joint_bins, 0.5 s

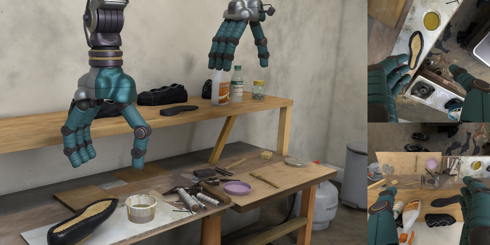R joints -13 51 -15 84 -11 48 -79, 779 -155 476, 0 0 -100, 0 100 0, 202, tips 0 -119 232, 37 116 235, 0 116 235, -37 116 235. L joints 25 56 1 87 -35 34 37, 683 443 257, -2 -1 -100, -84 -54 2, 126, tips 0 80 232, 37 -75 235, 0 -75 235, -37 -75 235. Torso joints 76. Camera -190 922 587, 75 -62 -23, -64 -77 3

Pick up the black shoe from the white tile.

128 128 128 128 128 128 128 255 128 128 128 128 128 128 128 128 128 128 128 128 138 169 141 76 119 141 76 159 128 134 128 128 123 128 128 123 128 128 124 128 128
